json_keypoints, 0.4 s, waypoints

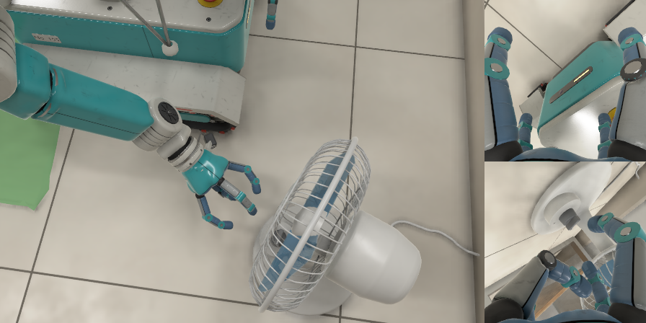R 275 -383 96, 72 -41 -56, 48 -29 83, 1, tips 0 23 85, 40 0 123, 0 38 123, -39 0 123. L 288 -37 262, 0 0 -100, 0 -100 0, 126, tips 0 73 123, 73 0 123, 0 -73 123, -73 0 123. Camera 305 -555 839, -5 33 -94, 99 14 -1
{"right": {"points": [188.6, -334.3, 163.0, 270.2, -380.3, 87.1, 280.4, -386.5, 104.9], "thumb": [0.0, 23.3, 84.8], "index": [39.6, 0.0, 123.4], "middle": [0.0, 38.1, 122.8], "ring": [-39.5, 0.0, 123.4]}, "left": {"points": [287.7, -37.0, 382.0, 287.6, -110.0, 261.9, 287.5, 36.1, 262.0], "thumb": [0.0, 72.7, 123.1], "index": [72.8, 0.0, 123.1], "middle": [0.0, -72.8, 123.1], "ring": [-72.8, 0.0, 123.1]}}

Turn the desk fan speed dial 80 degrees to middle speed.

{"right": {"points": [184.9, -334.5, 165.3, 266.9, -379.5, 89.3, 277.8, -385.9, 108.3], "thumb": [0.0, 23.0, 83.7], "index": [39.3, 0.0, 123.4], "middle": [0.0, 38.3, 122.8], "ring": [-38.9, 0.0, 122.9]}, "left": {"points": [287.4, -36.9, 382.2, 287.3, -109.9, 262.2, 287.3, 36.2, 262.3]}}
